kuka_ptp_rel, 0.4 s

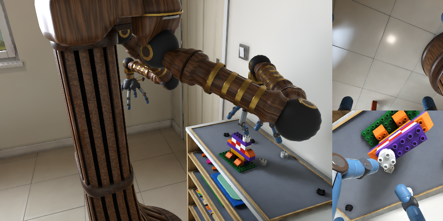R joints 64 71 -98 130 72 -96 57, 499 -237 188, -2 0 -100, 98 17 -2, 44, tips 0 -32 179, 133 0 168, 0 31 178, -133 0 168. L joints 10 44 92 104 -44 -99 38, 250 730 15, 0 0 -100, 86 -50 0, 195, tips 0 110 179, 110 0 179, 0 -110 179, -110 0 179. Torso joints 413. Base. Camera -238 -1031 767, 36 83 -42, 91 -41 -4

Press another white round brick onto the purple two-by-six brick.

R: PTP_REL {A1 0.59, A2 -2.90, A3 3.27, A4 -3.86, A5 -0.21, A6 -2.39, A7 23.60}
R: GRIP(44.7)
R: SET_index({index_x 4.9, index_y 0.0, index_z -3.7})
R: SET_ring({ring_x -5.1, ring_y 0.0, ring_z -4.0})
